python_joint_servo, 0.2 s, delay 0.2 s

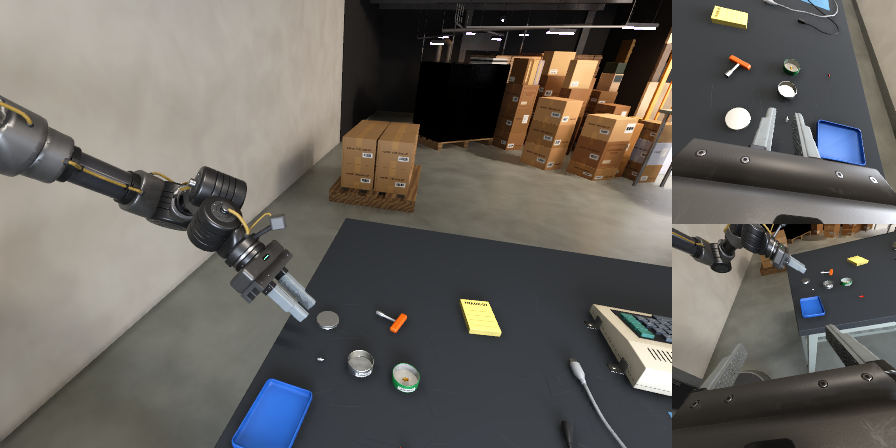R joints 32 43 -23 122 -67 8 -121, 444 -126 170, 11 91 -40, 99 -10 3, 110. L joints 27 41 -22 118 -60 -53 -86, 588 282 94, 77 -17 -62, -18 -98 5, 24. Torso joints 715. Camera 693 -152 492, -11 88 -46, 99 14 3
right.servo_j([0.559, 0.745, -0.396, 2.130, -1.174, 0.144, -2.119])
right.gripper.move(0.110)
left.servo_j([0.470, 0.723, -0.386, 2.063, -1.041, -0.931, -1.510])
left.gripper.move(0.024)
torso.move(0.715)

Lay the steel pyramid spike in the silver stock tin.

right.servo_j([0.559, 0.745, -0.396, 2.130, -1.174, 0.145, -2.120])
left.servo_j([0.474, 0.628, -0.469, 1.910, -0.883, -0.966, -1.749])
